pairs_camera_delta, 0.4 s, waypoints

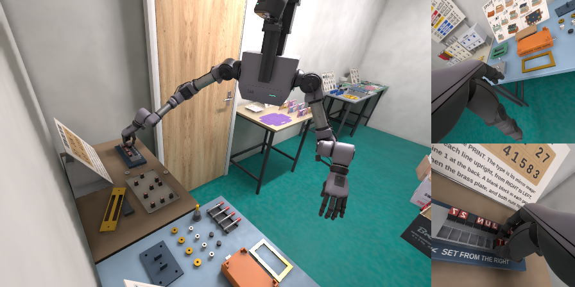R -561 9 1338, -8 86 50, -92 12 -36, 6, tips 14 32 125, 22 60 126, 5 45 63, -12 43 56, -28 40 51. L 435 245 828, -8 86 51, 38 -45 81, 96, tips 15 12 123, 26 -105 124, 5 -106 125, -16 -106 122, -40 -102 103. Base. Camera 795, 8 -86 -51

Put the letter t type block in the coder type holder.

R: position x=+1 y=-2 z=-1 rotation rx=-0.2 ry=+0.1 rz=+0.2 grip=+6 thumb thumb_x=+1 thumb_y=-3 thumb_z=+0 index index_x=+0 index_y=+5 index_z=+0 middle middle_x=+0 middle_y=-1 middle_z=+5 ring ring_x=+0 ring_y=-2 ring_z=+4 little little_x=+0 little_y=-1 little_z=+4 | L: position x=+0 y=+0 z=+0 | base forward=-1 left=+0 turn_left=+0.0
